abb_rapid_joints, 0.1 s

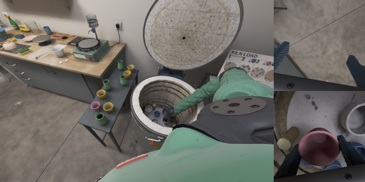R joints 41 66 -113 92 -134 28 -76, 369 -551 203, 0 1 -100, 72 69 1, 67. L joints 149 87 -130 102 97 -109 15, 592 692 1052, 0 0 -100, 0 100 0, 110. Torso joints 803. Base. Head -30 50. Camera 125 -38 1267, 55 -32 -77, -50 -87 0
T_ROB_R: MoveAbsJ [41.4,65.8,-112.7,91.7,-134.0,28.0,-76.4], vmax, fine, tool0;
T_ROB_R: g_MoveTo 67.0;
T_ROB_L: MoveAbsJ [149.3,86.9,-129.5,102.2,97.0,-108.5,15.4], vmax, fine, tool0;
T_ROB_L: g_MoveTo 110.0;
Set_torso [802.9];
Set_base [0.0,0.0,0.0];
Set_head [-30.0,50.0];

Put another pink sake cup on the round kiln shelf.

T_ROB_R: MoveAbsJ [39.4,61.1,-113.9,84.9,-134.4,24.6,-74.9], vmax, fine, tool0;
T_ROB_R: g_MoveTo 61.1;
T_ROB_L: MoveAbsJ [149.4,86.9,-129.5,102.1,97.0,-108.6,15.4], vmax, fine, tool0;
Set_torso [801.9];
